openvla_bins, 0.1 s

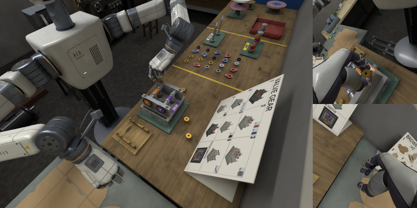R -138 225 492, 6 59 80, 83 42 -37, 24, tips 15 27 124, 23 66 126, 7 67 125, -9 40 66, -21 39 59. L 11 -131 708, 7 59 80, 87 -43 24, 17, tips 15 -30 124, 24 -62 126, 7 -63 126, -10 -43 56, -22 -42 51. Camera 657, -6 -59 -80

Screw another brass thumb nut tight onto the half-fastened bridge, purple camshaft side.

128 128 128 128 128 128 65 128 128 128 128 128 128 128 128 128 128 128 128 128 128 128 128 128 128 131 153 162 7 128 128 128 128 128 128 128 128 128 128 128 128 128 128 128
